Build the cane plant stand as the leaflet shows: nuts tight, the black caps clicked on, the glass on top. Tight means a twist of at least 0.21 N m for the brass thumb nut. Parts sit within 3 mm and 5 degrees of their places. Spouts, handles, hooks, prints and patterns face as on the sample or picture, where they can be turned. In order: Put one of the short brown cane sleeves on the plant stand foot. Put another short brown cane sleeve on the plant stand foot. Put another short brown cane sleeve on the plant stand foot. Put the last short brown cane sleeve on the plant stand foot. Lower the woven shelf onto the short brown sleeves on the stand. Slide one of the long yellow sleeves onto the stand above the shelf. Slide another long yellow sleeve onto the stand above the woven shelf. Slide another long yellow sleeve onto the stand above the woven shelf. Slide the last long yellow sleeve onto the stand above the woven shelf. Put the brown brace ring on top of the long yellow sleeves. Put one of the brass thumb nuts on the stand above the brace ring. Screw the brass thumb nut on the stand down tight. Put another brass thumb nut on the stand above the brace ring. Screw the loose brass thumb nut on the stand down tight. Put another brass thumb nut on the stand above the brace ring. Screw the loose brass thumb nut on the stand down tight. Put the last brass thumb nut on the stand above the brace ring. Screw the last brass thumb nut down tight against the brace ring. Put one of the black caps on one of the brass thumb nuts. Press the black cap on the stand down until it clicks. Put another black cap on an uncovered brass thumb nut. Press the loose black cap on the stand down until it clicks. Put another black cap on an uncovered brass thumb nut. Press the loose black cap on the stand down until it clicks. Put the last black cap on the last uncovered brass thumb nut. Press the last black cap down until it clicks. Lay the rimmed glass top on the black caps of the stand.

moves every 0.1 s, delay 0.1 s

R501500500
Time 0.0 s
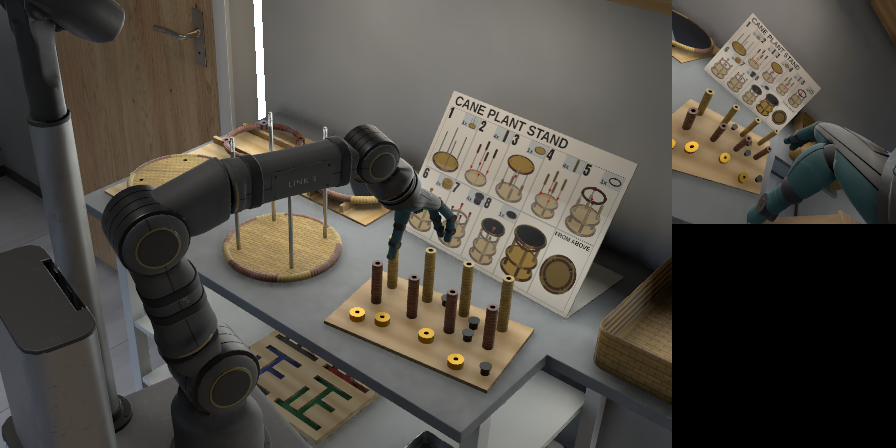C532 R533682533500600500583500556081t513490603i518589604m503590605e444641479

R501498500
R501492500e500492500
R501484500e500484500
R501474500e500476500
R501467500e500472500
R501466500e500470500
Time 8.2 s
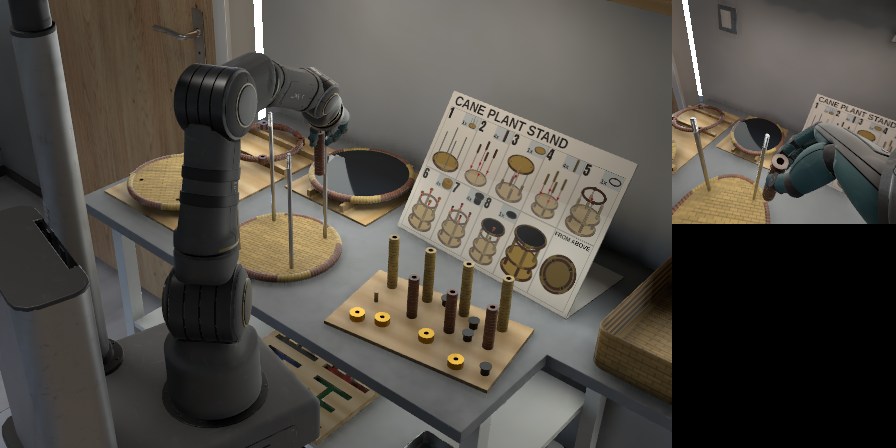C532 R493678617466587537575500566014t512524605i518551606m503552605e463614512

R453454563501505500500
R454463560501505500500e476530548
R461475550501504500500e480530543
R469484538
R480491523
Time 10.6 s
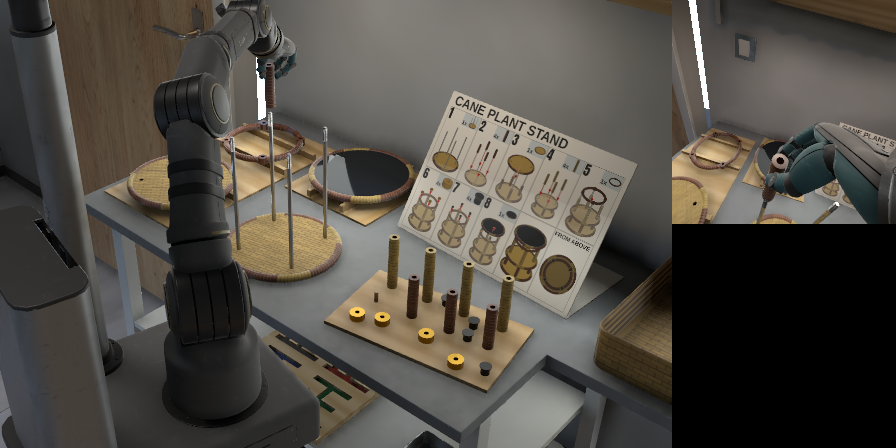C532 R471662647470587540580500560014t513524605i518551606m503552605e452627533

R501516499
R501519499
R501529499
R501541499
R501554499
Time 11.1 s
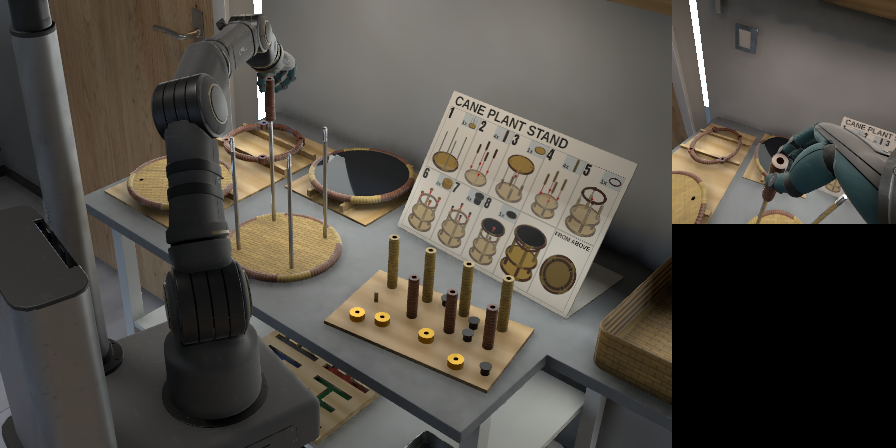C532 R471671646470587540580500560014t513524605i518551606m503552605e451627533

R501562499
R501566499
R501568499
R501568499
R501568499
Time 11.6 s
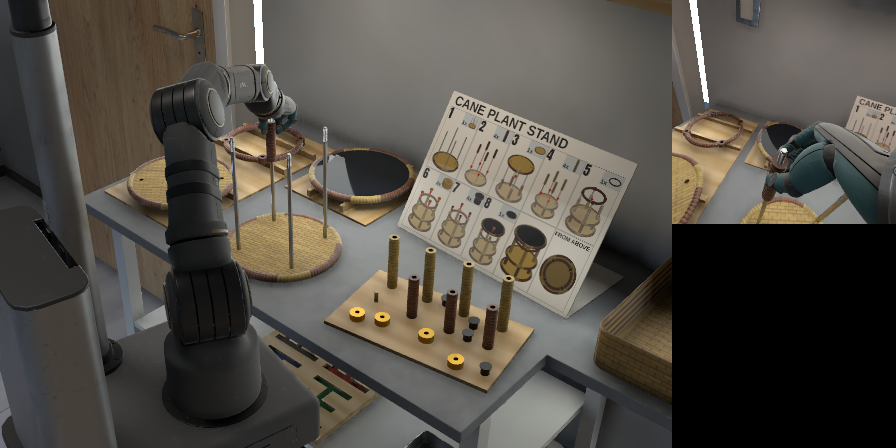C532 R471695647470587540580500560014t513524605i518551606m503552605e450632537

R501568499
R501566499
R501559499
R501549499
R501536499
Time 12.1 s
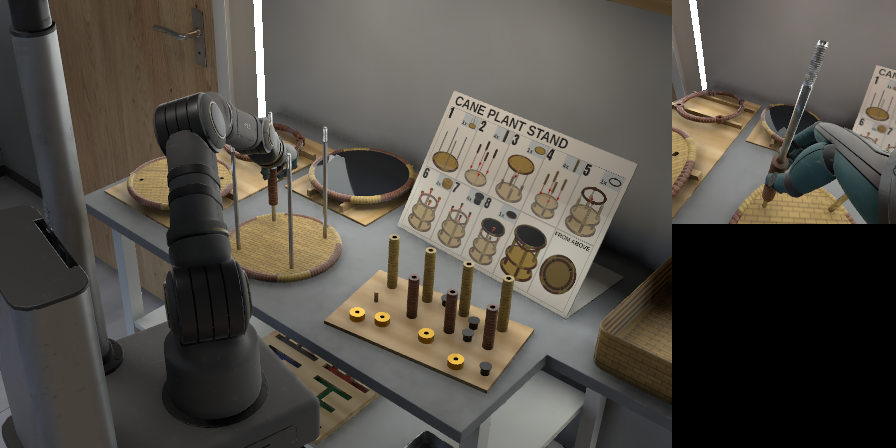C532 R471719647470587540580500560014t513525605i518551606m503552605e449641544

R501525499
R501515499
hold
hold
hold
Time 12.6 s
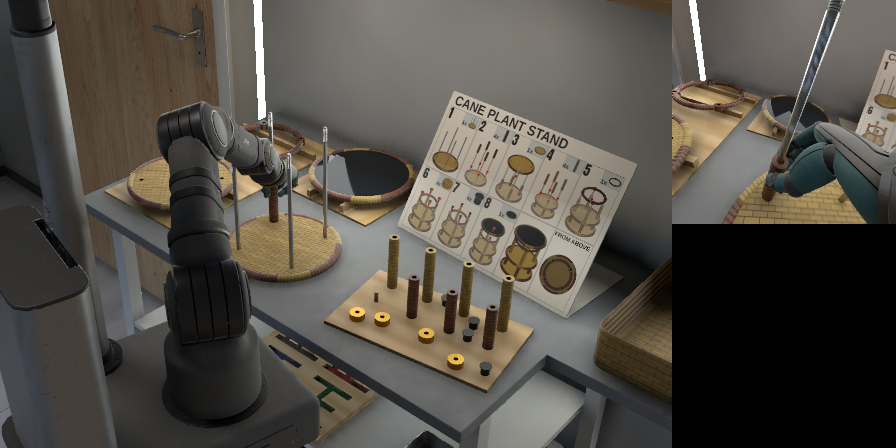C532 R471725647470587540580500560014t513525605i518551606m503552605e449644546

hold
hold
hold
R500499499
hold
hold
R500499500
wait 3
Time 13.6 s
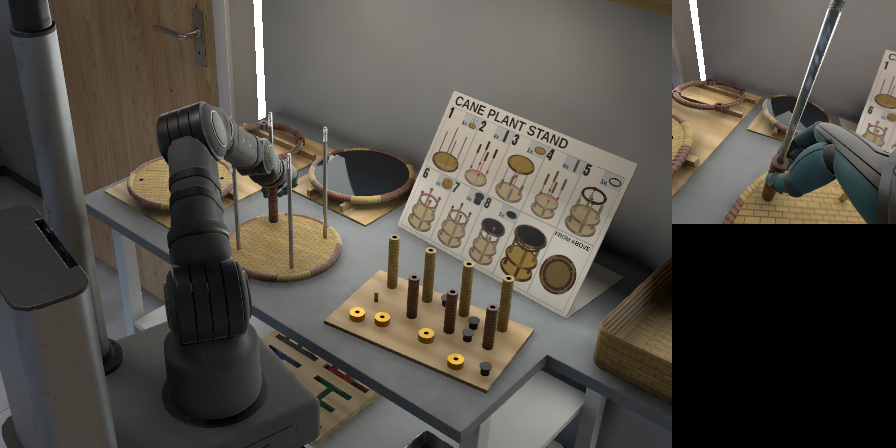C532 R471725647470587540580500560014t513525605i518551606m503552605e449644546

Rt500504499i499497499
R501497499t500501500i500499500m500499500
R501487499t500499500i500501500m500501500
R501474499t500499500i500501500m500502500
R501456499t500498500i500502500m500503500
R501441499t500497500i500503500m500503500
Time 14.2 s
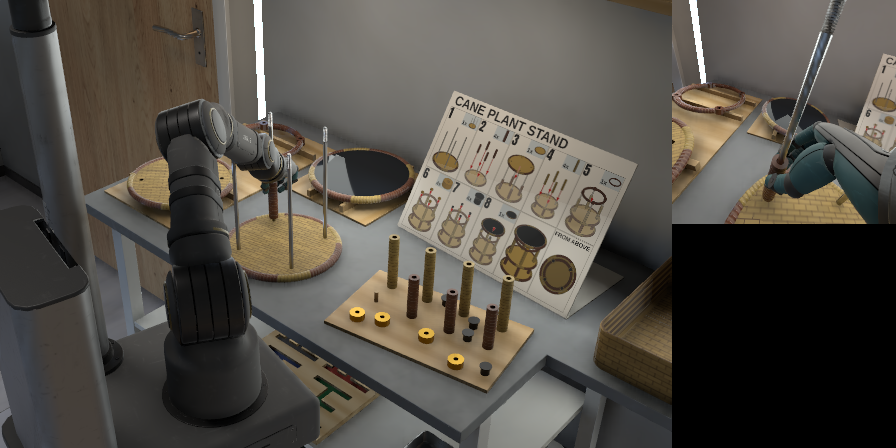C532 R471720646470587540580500560017t513523605i518552606m503554605e449641544

R501429500t500495500i500507500m500505500
R501423500t500494500i500509500m500507500
R501421499i500507499
R501421498t500498499
R503423495500502500500
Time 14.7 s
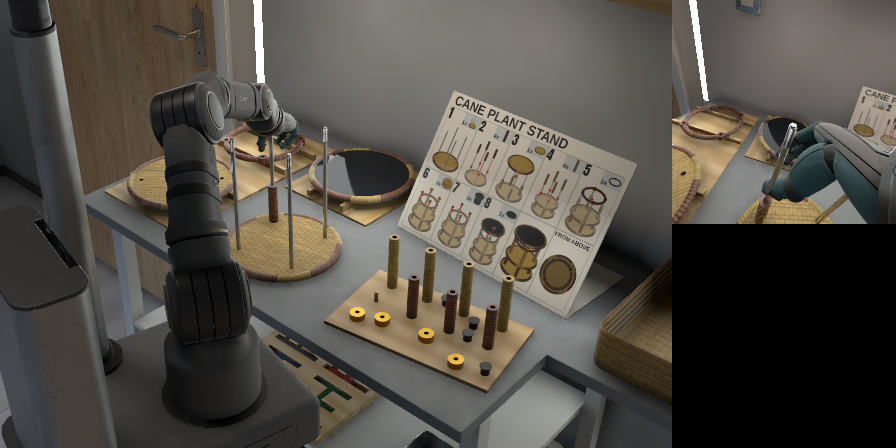C532 R471695647470587540580500560031t512517605i518561606m503561605e449633538

R508428489500505500500
R521444472500513500500
R535464455500522500500
R546488440500529500500
R552506433500532500500
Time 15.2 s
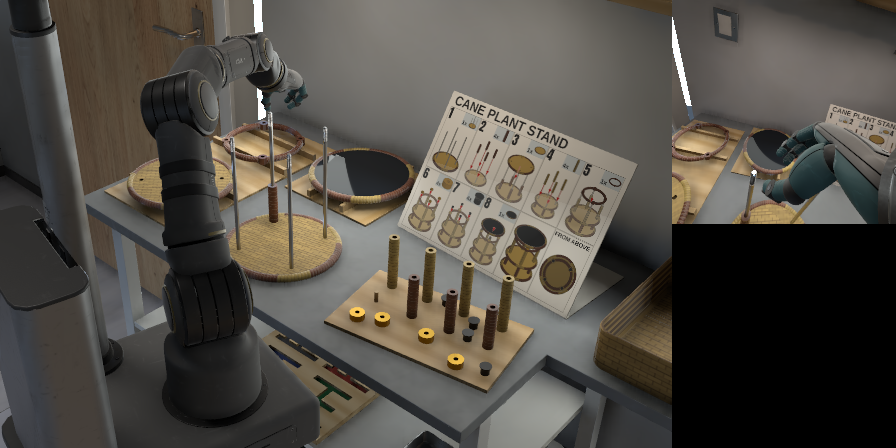C532 R477673639476587544587500548032t512517604i518562605m503562605e449624529

R553519431500532500500
R554527430500532500500
R553532431500532500500
R552535432500532500500e476503492
R552536433499532500500
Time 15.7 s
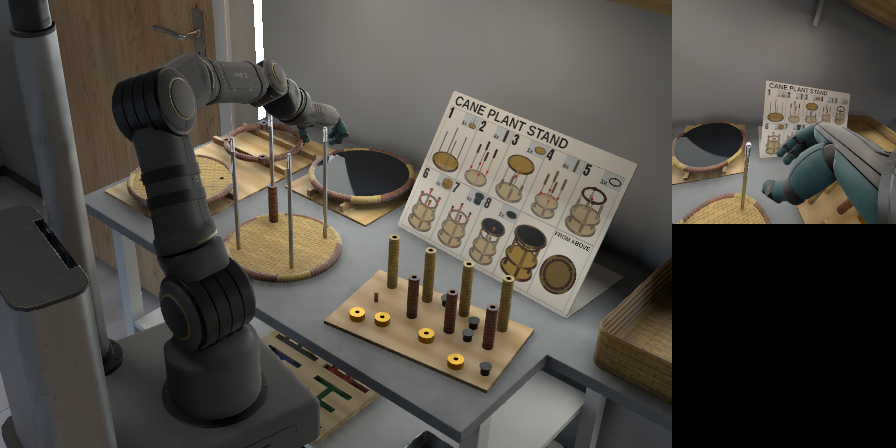C532 R497681614495586550600500510032t512517604i518562605m503562605e443619517

R551538433499532500500
R551539434500533499500
R550541435500533499500
R550542436500532499500
R549544438500532500500
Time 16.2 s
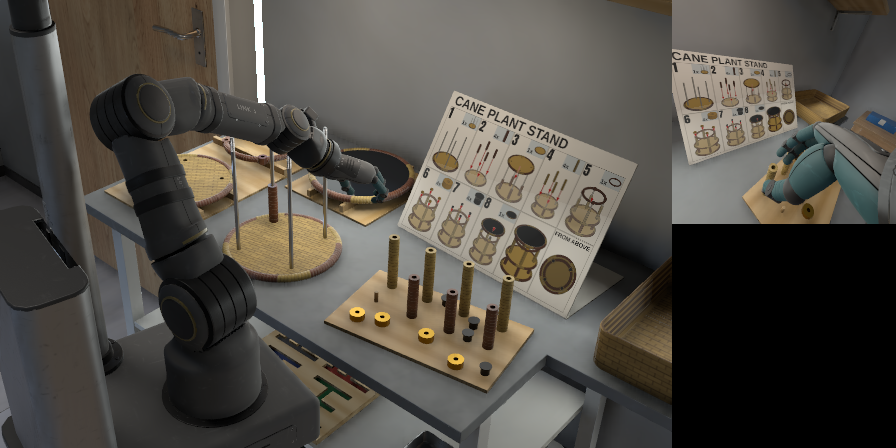C532 R518697587518586547593500465032t512517604i518562605m503562605e434624522

R545545443500530500500
R539545450499528500500
R530539461499523500500
R521531472499517500500
R513519483
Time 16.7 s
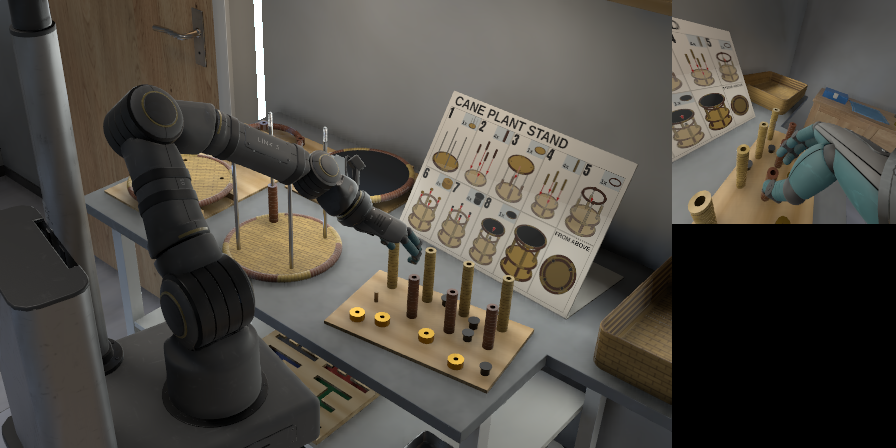C532 R532713569532587538576500435032t512517604i518562605m503562605e436634534

R507510491500505500500
hold
hold
hold
hold
R505507502
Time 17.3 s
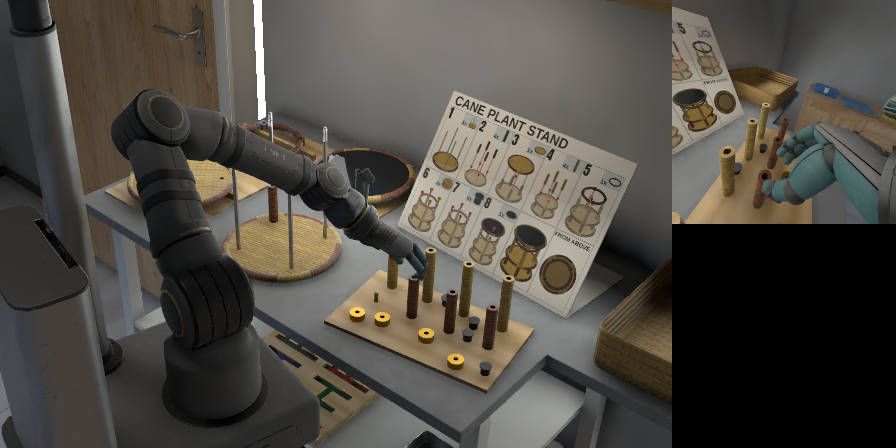C532 R534715567534587537573500432032t512517604i518562605m503562605e436636536

R508513505
R509519506
R508520505
R505520503
R503519501
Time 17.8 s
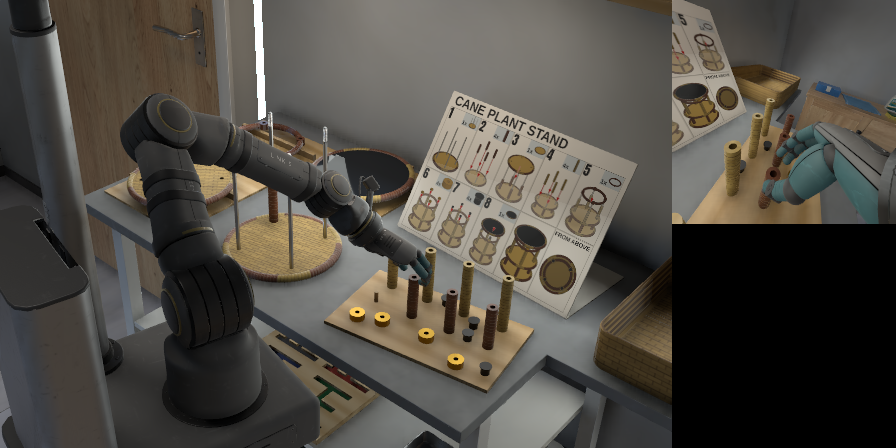C532 R536720568534587536573500432032t512517604i518562605m503562605e438639540

R502519500
R501517499
R501512499
hold
hold
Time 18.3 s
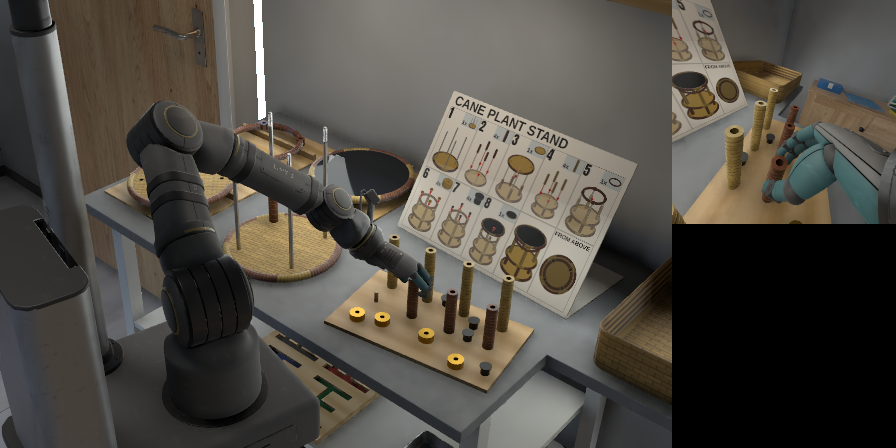C532 R536727569534587537573500432032t512517604i518562605m503562605e440643543

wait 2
Rt500502500i500498500m500497500
Rt500505500i500496500m500495500
Ri500496500m500495500
Rt500504500i500496500m500495500
Rt500503500i500496500m500495500
